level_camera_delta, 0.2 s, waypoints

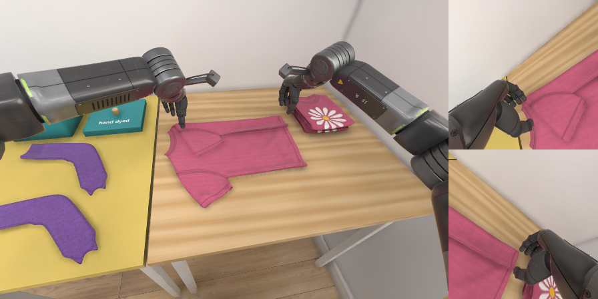R 223 381 562, 0 100 1, -18 -1 98, 35, tips 15 22 124, 21 72 126, 4 72 125, -13 72 122, -28 75 109. L -117 377 479, 0 100 1, 17 0 -99, 41, tips 15 -19 124, 21 -75 125, 4 -75 125, -13 -76 122, -28 -77 109. Base. Camera 479, 2 73 68, 100 -3 0

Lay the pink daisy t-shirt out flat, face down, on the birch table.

R507500460499500500499t500500500i500500500m500500500r500500500l500500500 L522501449493499499501t500500500i500500500m500500500r500500500l500500500 B500499500
